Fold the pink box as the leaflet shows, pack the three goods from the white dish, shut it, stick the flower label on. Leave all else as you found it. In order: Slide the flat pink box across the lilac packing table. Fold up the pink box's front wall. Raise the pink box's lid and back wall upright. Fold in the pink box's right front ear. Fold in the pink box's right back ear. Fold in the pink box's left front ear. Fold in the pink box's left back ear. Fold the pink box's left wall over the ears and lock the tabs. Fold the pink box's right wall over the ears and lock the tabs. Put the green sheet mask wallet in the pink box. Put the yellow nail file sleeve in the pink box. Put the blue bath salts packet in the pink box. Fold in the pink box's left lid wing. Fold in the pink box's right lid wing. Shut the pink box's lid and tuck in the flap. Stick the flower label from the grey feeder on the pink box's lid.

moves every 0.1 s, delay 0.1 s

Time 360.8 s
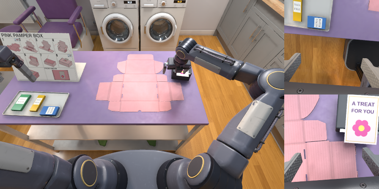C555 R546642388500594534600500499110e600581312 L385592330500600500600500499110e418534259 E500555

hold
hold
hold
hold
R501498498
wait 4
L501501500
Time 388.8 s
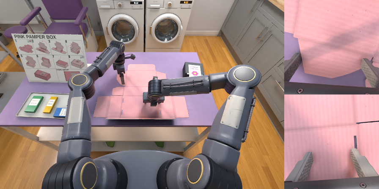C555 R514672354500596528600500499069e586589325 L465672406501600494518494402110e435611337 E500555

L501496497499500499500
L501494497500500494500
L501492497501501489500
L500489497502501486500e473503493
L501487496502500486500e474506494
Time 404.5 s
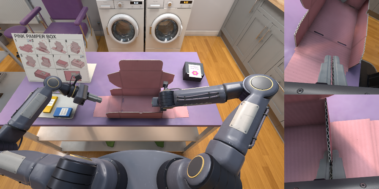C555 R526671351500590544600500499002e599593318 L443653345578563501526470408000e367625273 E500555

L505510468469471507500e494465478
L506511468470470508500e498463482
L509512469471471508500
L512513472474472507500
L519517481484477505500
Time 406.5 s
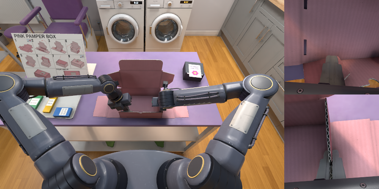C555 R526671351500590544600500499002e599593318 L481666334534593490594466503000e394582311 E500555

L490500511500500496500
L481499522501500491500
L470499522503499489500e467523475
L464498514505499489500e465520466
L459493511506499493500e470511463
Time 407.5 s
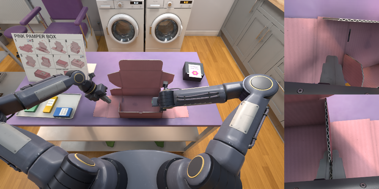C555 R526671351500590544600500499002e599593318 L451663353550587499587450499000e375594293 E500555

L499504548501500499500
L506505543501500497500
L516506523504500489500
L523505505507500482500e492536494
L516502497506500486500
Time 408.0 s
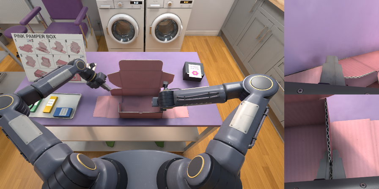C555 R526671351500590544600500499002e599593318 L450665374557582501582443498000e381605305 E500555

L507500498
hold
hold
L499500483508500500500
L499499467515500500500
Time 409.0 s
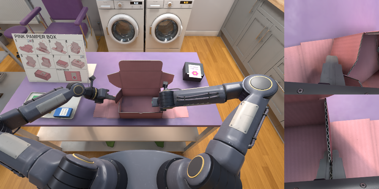C555 R526672351500590544600500499002e599593318 L461666357567570525574437476000e370608287 E500555

L538499504513501500500e518477529
L533499512509501499500e521484532
L527499517505501499500e519491529
L516500517502500500500e514499521
L508501513e507504512
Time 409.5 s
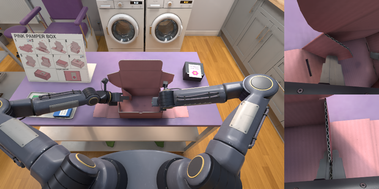C555 R526671351500590544600500499002e599593318 L479665360568563538574443464000e379598300 E500555

L503500507e504503506
L500500501498499501500e502498502
L492500490485496509500e507480503
L483500479471493518500e515465507
L474499478466493525500e524463514
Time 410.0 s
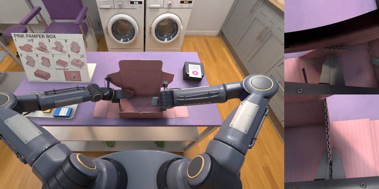C555 R526671351500590544600500499002e599593318 L480666362563570534578444471000e382595304 E500555

L468499483466495529500e530471521
L470498486469497529500e536480527
L476498489475500525500e533489525
L474496492486501517500e517492511
L469496494497501508500
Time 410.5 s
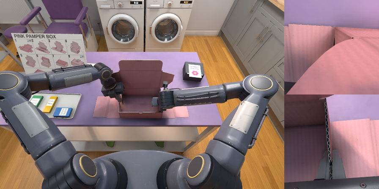C555 R526671351500590544600500499002e599593318 L466666353519598489598481501000e397582314 E500555

L460496490504500504500
L455497487507500503500
R500504500 L452497487507501503500e477484462
R500501500 L452499489506501503500e479489464
R500500499 L455502491505500502500e483492468
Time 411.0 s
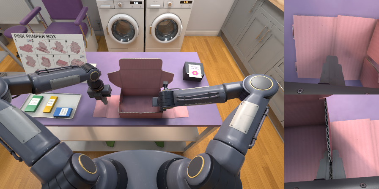C555 R526671351500590544600500499002e599593318 L444664348510599494600490499000e389574301 E500555

R500500499 L460504493504500502500e487495474
R500500499500500501500 L472510495
R500500499500500502500 L485515497501500501500
R500500499500500503500 L495515499
L499511499
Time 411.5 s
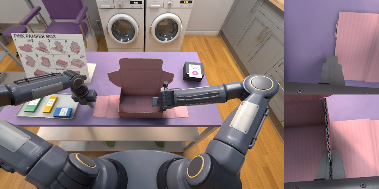C555 R526671351499590544600501499002e600593317 L427668345507600500600493499000e383573289 E500555

L500505499
R501500499500500501500
hold
hold
R500500499
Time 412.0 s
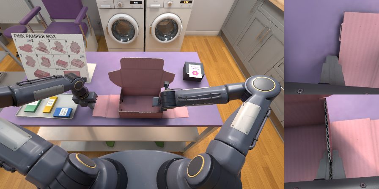C555 R526671351497590544600503499002e601593316 L426671345507600500600493499000e382574290 E500555

hold
hold
R500501499
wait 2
L503500500500500497500
L505499500500500494500
L506495500500500493500
L507490500501500492500
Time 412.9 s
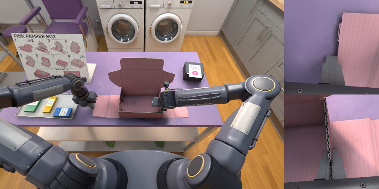C555 R526671351498590544600503499002e601593316 L427671345511599499599489499000e381575289 E500555

R499501500500500500500 L507485499501500490500
R498501500500500499500e497505504 L508481499500500487540
R498501499500500499500 L510479500500500484540
R498501499500500499500 L513479501500500481540e486517485
R498501499 L519478501500500480540e486522489
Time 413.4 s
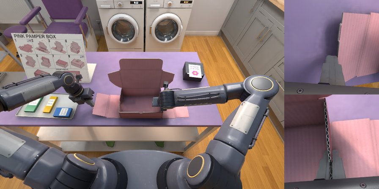C555 R526671351500590544600501499002e600594317 L430663346530595500595470499004e377577282 E500555

L523478502500500480540
R499505500 L524480504500500482527
R499508501 L525483505500500483500
R499509501499499500500 L526488505500500485500
L526493505500500487500
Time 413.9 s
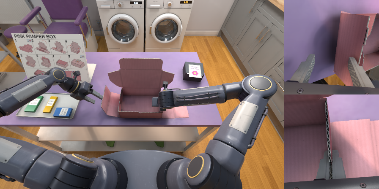C555 R526671352501590544600500498002e599594318 L441653348561580499580439499060e372588280 E500555

L525497503500500491500
L525499501500500495500e500511508
L527500500500499497500
L528500500500499497500
L527501500
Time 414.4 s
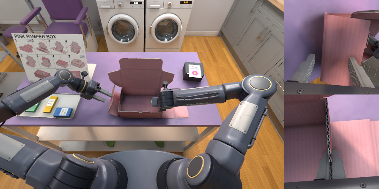C555 R526671352501590544600500499002e599594318 L454651349572569499569428499060e371595285 E500555

L527501500
L526502500500500503500
L523503500500500508490
L520506499500500517500e526464524
L518508499501500526500e539451529
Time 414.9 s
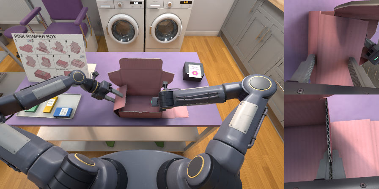C555 R526671352501590544600500499002e599594318 L468652349570572499572430500060e376591293 E500555

L512508500504500531500e549445527
L505506501507499531500e551448520
L502503501506499519500e532470510
hold
hold
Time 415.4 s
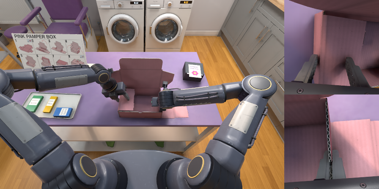C555 R525671352501590544600500499002e598594318 L473655349530595506596471497051e397567304 E500555

hold
hold
L500505502506499512500
L500509504513497522496
L501511505518496521500
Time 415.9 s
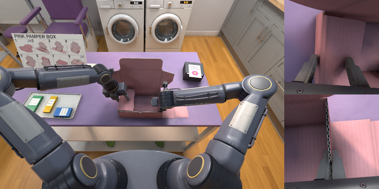C555 R526671352501590544600500499002e599594318 L473656349523597510597477497050e402564305 E500555

L498515506519496514493e534487510
L497520506520498507500e522498511
L499523505519499502500e514507515
L499518503514500500500
L499510502508500499478
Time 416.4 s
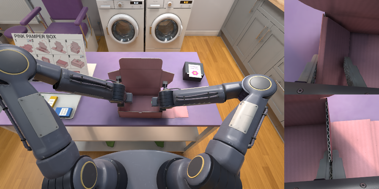C555 R525671352501590544600500499002e599594318 L472664352500590544600501499044e418558311 E500555

L495505501
L496502500501500499468
L495501499
L494500500
L496500500499500502500
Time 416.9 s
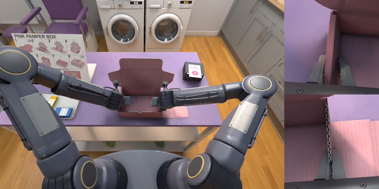C555 R526671352501590544600500499002e599594318 L470666353502586551600498499019e416559311 E500555

R499509500 L500499500
hold
hold
hold
L501503500499499500507
L501506500
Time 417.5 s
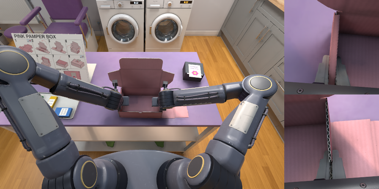C555 R526671352500590544600500499002e599594318 L469666353501586551600500498009e416558310 E500555

L501509499
L500512500
L500514500500499500507
L500515500
L500514500
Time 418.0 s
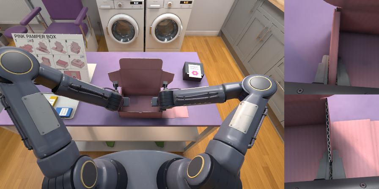C555 R526671352501590544600500499002e599594318 L469669353501586550600501498010e416560312 E500555

L500513500
hold
hold
hold
hold
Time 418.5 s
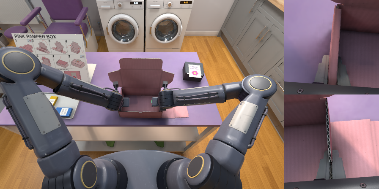C555 R526671352501590544600500499002e599594319 L469670353501587549600500498010e416561313 E500555

R499509500499500500522 L500506501501500500490
R499506499 L500502501
R499488490
R499467480
R498451474e508466481 L497501501502499501500
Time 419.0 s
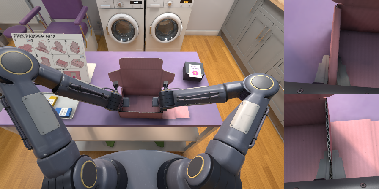C555 R526668349503590544600498497008e599592317 L469669351504587549600498496009e416561311 E500555

R506453477497499502485e515469473
R520466488491499503500e524481466
R534479499485499503500e532493462
R546491506482500503500e534505463
R551501507482500503500e528513470
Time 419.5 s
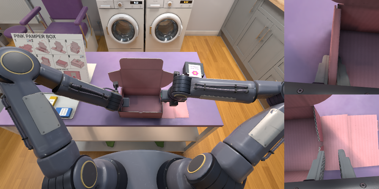C555 R536649343498595530600503499016e608579302 L469669352501587549600500497009e416561312 E500555

R553513504484500502500e525518474
R552522500487500502500e521520478
R547527498489500501500e518521482
R539528497491500501500e513519487
R525532498494500500500e508521496 L499502501501499499500
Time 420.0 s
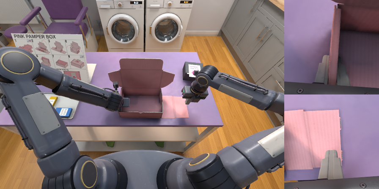C555 R563659344493600504600507498000e621588288 L469669352501587549600500497009e416561312 E500555

R511532499 L498501500502500498500
R502525499 L498501500502500497500
R500514499
hold
R499501499
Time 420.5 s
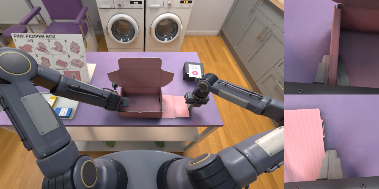C555 R568672344493600500600507497000e624596287 L469669352504587549600497497009e414561311 E500555

hold
L498502501501499499500
hold
hold
L499501500
hold
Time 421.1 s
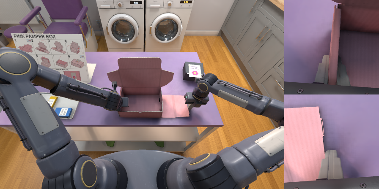C555 R568672344493600500600507497000e624596287 L469669352504587549600497498009e414561311 E500555

hold
R499498500
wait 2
R500500499
hold
R498500499500500502500
R496499499500500505500
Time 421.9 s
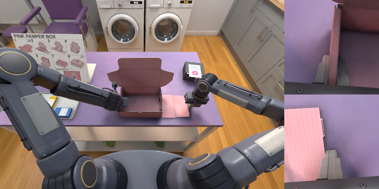C555 R568672344493600500600507497000e624596287 L469669352504587549600497498009e414561311 E500555

R495496499500500506500
R494492499500500507500
R492488499501500509500 L499501500502500500500
R492483499501500512500e507510487 L500501500502500501500
R491480499500500515540 L501501501502500501500
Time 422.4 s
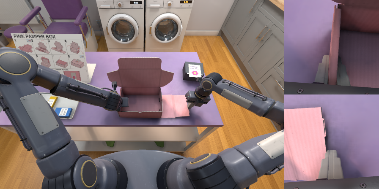C555 R566669344482598501598518497000e625598284 L468669352503587549600498498009e414561311 E500555

R489479500500500518540 L501502501501500501500
R484478501501500519540
R479478503501500519540 L500501500502500500500
R475479504500500519540e502524500
R475481505500500518540
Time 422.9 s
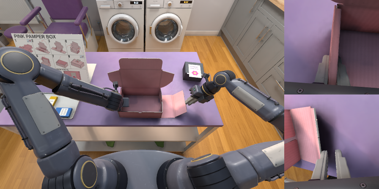C555 R560658345453588502588547498020e629605277 L468669352501587549600500498009e416561312 E500555

R475485505501500516500
R474490505501500514500
R474495503500500511500
R474498502500500508500
R474500500500501504500e496510510
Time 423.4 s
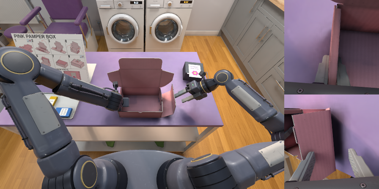C555 R547651347430572502572570498060e628616280 L468669352500587548600500499009e416561312 E500555

R473501500500501502500
R472501500500500502500
R472501500
R474501500501500498500e491496519
R476502500501500495500e491491519 L501501500
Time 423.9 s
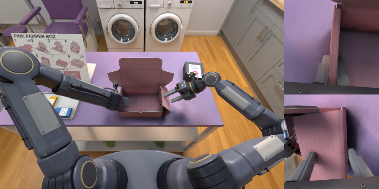C555 R533651348426568502568574498060e625618287 L468669352500588548600500498009e416561312 E500555

R478504499500500488490e487475526 Le499503504
R481507500499500478500e477454536
R485508500501501471500e468443539
R491506500506501468500e461440535
R497504500507501475500e467457524
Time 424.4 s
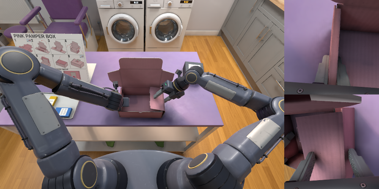C555 R522654348450586502586550498059e615600302 L469669352501588548600500498009e416560312 E500555

R500501500504501487500
hold
hold
R500500500
hold
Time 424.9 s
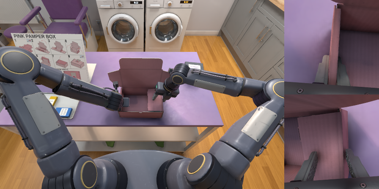C555 R521655348471595508596529499050e607589308 L469669352501587548600500498009e416561312 E500555

hold
hold
hold
R499505501506501488500
R499509502513503477496e465471519
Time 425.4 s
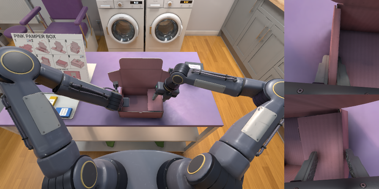C555 R521655349471595508596529500050e607589308 L469669352501587548600500498009e416561312 E500555

R500511504518504478500e464475518
R502515506519504486493e475486513
R503519506520502493500e484498511
R502521505519501497500e493507510
R501516502514500500500
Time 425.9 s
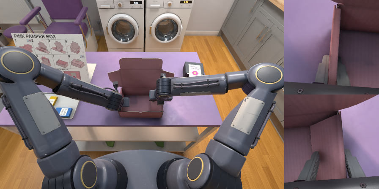C555 R522662351501593538600500497043e593579316 L469670352501588548600500498009e417561312 E500555

R501509501508500500479
R505504500503500500500
R506502499500500501490
R508501499500500499490 L502501501
R509499499500500498490
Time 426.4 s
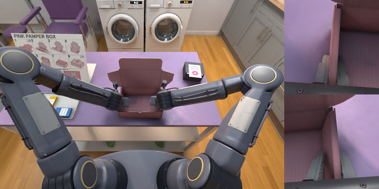C555 R524666352500586550600502497025e594582317 L468669352501588548600501498009e416560312 E500555

R507499500499500498490
R504499500499500498490
R503499500500501497492
R501499500500500498494
R500499500500500499495
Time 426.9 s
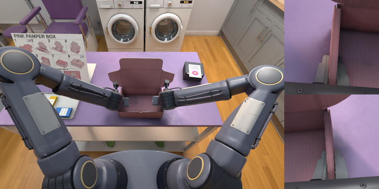C555 R526666352501586550600501497009e595580315 L469669352501588548600500497009e416560312 E500555

hold
hold
R500503499500500500507
R500506499
R500509499
R500513499
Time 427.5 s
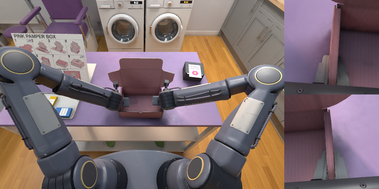C555 R526666352501586550600500498009e595581315 L469669352501588548600500498009e416561312 E500555

R500515499499501500507
R500516499
R500513500
R500513500
hold
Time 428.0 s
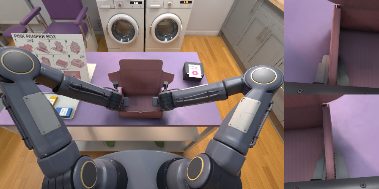C555 R526669352501587549600500498010e595583317 L469669352501588548600500498009e416561313 E500555

R500512501502500500500
hold
R500511501
hold
R500510501502500500490
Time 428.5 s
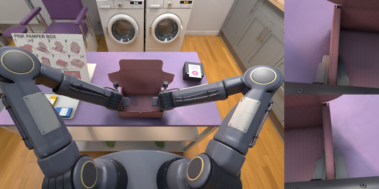C555 R526669352501587549600500498009e594583317 L469669352501588548600500498009e416561313 E500555

R500505501 L500500503
R500500501502500500525 L500499505503500500525
R500499501
R499499500 L499499504
hold
hold
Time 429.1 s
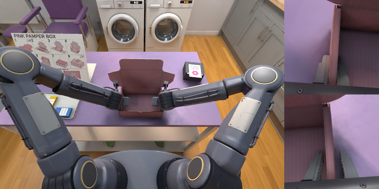C555 R526669352501587549600500497034e594582317 L469669353501587549600500497016e416560312 E500555

hold
R500498497 L499497498
R500479486e503486491 L499478487
R500458475e505469479 L499457476
R501449470500501501500e506460470 L496449470500500500500
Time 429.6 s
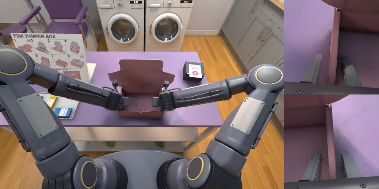C555 R526663348501587550600500498034e595580314 L469663349501587550600500497034e416557308 E500555

R502453473497503503516e508463465 L490455473497500500534
R506460481491509509500e517473460 L472468484492500500500
R510469490485515515500e526488460 L454482494488500500500
R513476498481520520500e530503466 L443493502486501500500
R514478502479522523500e531514473 L437498506485501500500
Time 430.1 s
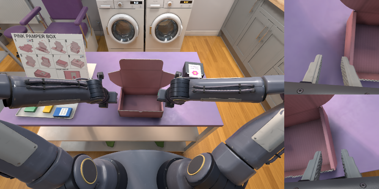C555 R529641339494593536597514480041e602564296 L454645341501592539600500497038e412540279 E500555

R515478503478523524500e529520479 L435502506487501501500
R515478503477523524500e525523483 L433505505491501501500
R514478504477523523500e521523487 L433508504493501501500
R512477506477523524500e517524491 L432509505494501500500
R508476515477523524500e512523500 L433509506495501500500
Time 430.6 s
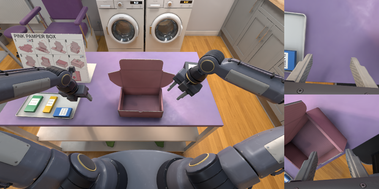C555 R537629341460591506566534432050e616574284 L418647345501598520600500496068e403543272 E500555

R503477524477523523500e506523511 L434509505496500501500
R498477533477523523500e502523518 L433509505495500501500
R495476539477524524500e499524522 L431509506495501501500
R494476542477524524500e497523522 L432509506495501501500
R495477541478522523500e496520519 L432509505495500501500
